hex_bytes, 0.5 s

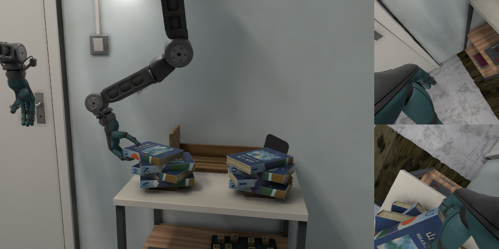R -193 387 1250, 91 36 -21, -35 93 8, 41, tips 15 19 124, 21 75 125, 4 75 125, -12 76 122. L -583 261 1242, -1 83 -56, -9 -56 -83, 96, tips 15 12 123, 21 -106 124, 4 -106 125, -13 -107 122. Base. Camera 507, 0 23 97, 100 0 0

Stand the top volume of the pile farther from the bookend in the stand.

7FE7CF888800800800B9180283B8008008058018017C28008007B1800800800800800800800000800800800800800800800800800800800800800800800
